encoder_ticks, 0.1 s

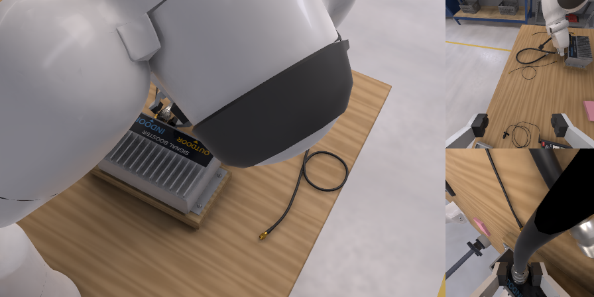R joints -60 41 50 136 -3 55 -20, 429 -310 847, -51 52 -68, 8 -76 -64, 28. L joints 34 -4 1 139 89 21 64, 513 50 1084, 33 -67 -66, -93 -36 -9, 80. Camera 31 -690 1553, 47 31 -83, 58 -81 2
1368,2509,2619,3600,2016,2673,1819,28,2439,1999,2056,3631,3055,2292,2780,80

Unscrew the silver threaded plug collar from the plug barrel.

1393,2479,2612,3612,2004,2654,1855,34,2439,1999,2055,3632,3056,2292,2779,80
